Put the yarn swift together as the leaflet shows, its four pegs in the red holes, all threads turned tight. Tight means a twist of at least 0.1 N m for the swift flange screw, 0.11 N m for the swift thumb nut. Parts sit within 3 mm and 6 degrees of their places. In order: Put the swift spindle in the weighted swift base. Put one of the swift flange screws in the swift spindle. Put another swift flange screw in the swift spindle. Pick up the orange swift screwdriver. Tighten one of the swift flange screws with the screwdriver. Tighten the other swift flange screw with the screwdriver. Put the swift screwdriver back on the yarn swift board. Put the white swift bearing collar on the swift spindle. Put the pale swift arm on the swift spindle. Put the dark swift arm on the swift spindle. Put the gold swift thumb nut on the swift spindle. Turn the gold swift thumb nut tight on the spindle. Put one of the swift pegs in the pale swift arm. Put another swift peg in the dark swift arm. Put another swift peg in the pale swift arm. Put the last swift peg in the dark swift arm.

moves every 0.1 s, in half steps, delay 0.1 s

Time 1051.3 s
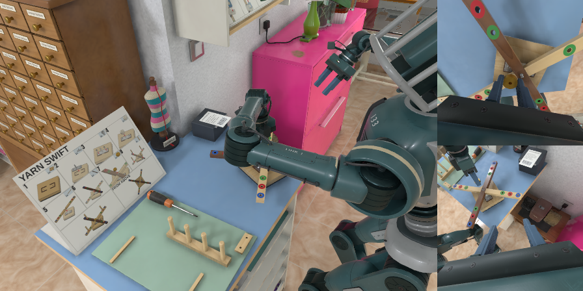C539 R581667531438577484475500597055e689643538 L526700482505599490586501551027e505633416

L519512513
L503512503500502500500
hold
L500500500
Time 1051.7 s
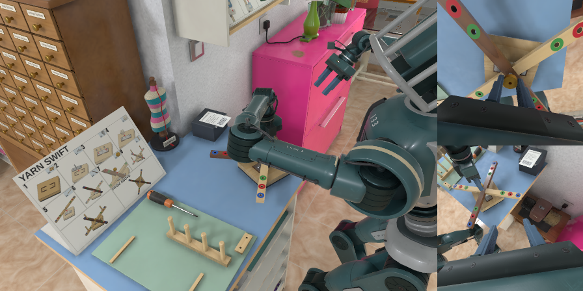C539 R581667531438577484475500597055e689643538 L528701484505599490588500548027e506635418

hold
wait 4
L500502500
L500506500
L500510500
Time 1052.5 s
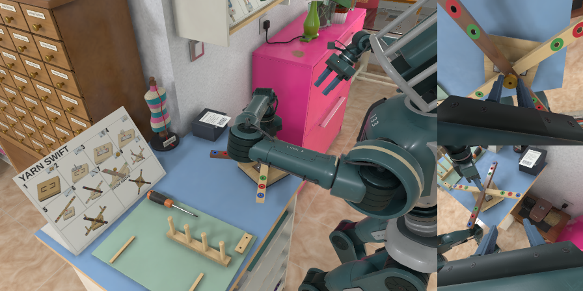C539 R581667531438577484475500597055e689643538 L528702484505599490588500548027e506635418

L500510500
L500510500
L500510500
L500510500
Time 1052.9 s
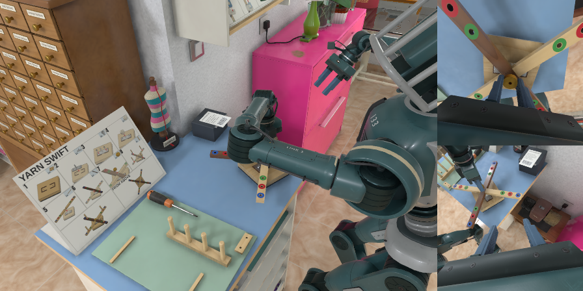C539 R581667531438577484475500597055e689643538 L528704484505599490588500548027e506636418

L500508500
hold
hold
L500500500499500498515
